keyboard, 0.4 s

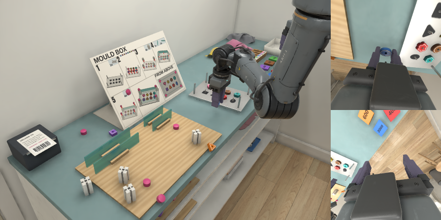R 604 457 1203, 0 100 0, 98 0 21, 94. L 222 597 933, 0 100 0, 60 0 80, 33. Base. Camera 655, 0 57 82, 100 -1 0

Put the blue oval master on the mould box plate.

L> d73 w62 q4 x33
